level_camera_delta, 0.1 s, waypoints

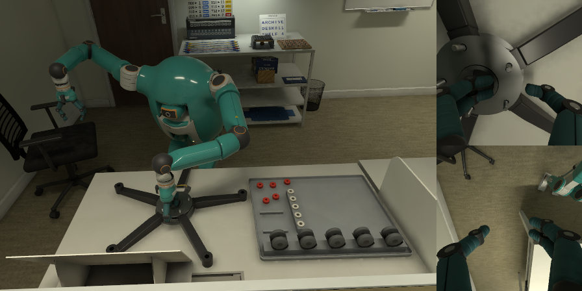R -728 680 1271, 0 100 -1, 100 0 4, 67, tips 0 -43 145, 12 41 147, -12 42 147. L -202 832 778, 0 100 1, -8 1 -100, 48, tips 0 33 130, 12 -32 131, -12 -32 131. Base. Camera 872, -2 56 83, 100 3 0

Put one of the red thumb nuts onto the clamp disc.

R500500500500501500501t500500500i500501500m500500500 L500459500500500500501t500500500i500500500m500499500 B500500500
